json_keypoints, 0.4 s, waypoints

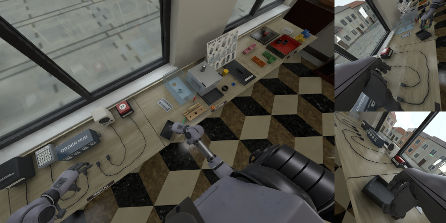R 346 -191 63, 18 10 -98, 81 55 21, 36, tips 15 21 124, 23 72 125, 5 72 125, -11 40 66, -27 38 59. L 390 389 248, 0 0 -100, -71 71 0, 96, tips 15 12 123, 26 -105 124, 5 -106 125, -16 -106 122, -40 -102 103. Base. Camera 208 -33 942, 32 -22 -92, -57 -82 0
{"right": {"points": [324.1, -203.6, 180.4, 323.3, -206.6, 57.2, 368.6, -176.1, 68.9], "thumb": [14.7, 21.2, 124.4], "index": [22.8, 72.2, 125.2], "middle": [5.0, 72.0, 125.0], "ring": [-11.3, 40.4, 65.9], "little": [-27.1, 37.9, 59.4]}, "left": {"points": [390.5, 389.7, 367.9, 349.0, 430.4, 247.9, 431.3, 348.6, 247.8], "thumb": [15.0, 12.0, 123.1], "index": [25.9, -105.4, 124.4], "middle": [5.0, -106.2, 125.3], "ring": [-16.1, -106.3, 121.7], "little": [-39.7, -102.0, 103.2]}, "base": [0.0, 0.0, 0.000]}

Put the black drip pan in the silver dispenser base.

{"right": {"points": [328.6, -204.4, 156.0, 331.1, -205.3, 33.8, 369.1, -180.1, 43.3], "thumb": [14.7, 27.2, 124.4], "index": [22.7, 67.2, 125.2], "middle": [5.0, 67.0, 125.0], "ring": [-11.1, 40.0, 66.0], "little": [-26.8, 37.4, 59.8]}, "left": {"points": [390.8, 390.0, 367.8, 348.7, 430.1, 247.8, 432.1, 349.4, 247.8]}, "base": [0.2, -0.3, 0.000]}
